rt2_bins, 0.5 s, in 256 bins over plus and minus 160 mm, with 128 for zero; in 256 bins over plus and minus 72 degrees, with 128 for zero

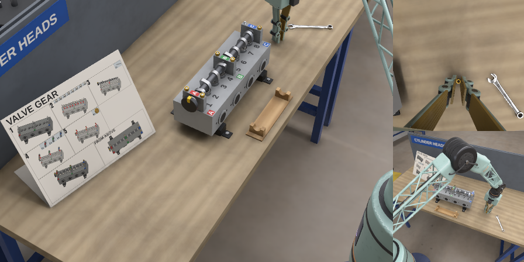R 704 -569 27, 0 0 -100, -30 -95 0, 12. Camera 59 1106 1438, 35 -58 -74, -86 -51 0

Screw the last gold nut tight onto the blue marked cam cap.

0 128 129 136 128 128 130 255
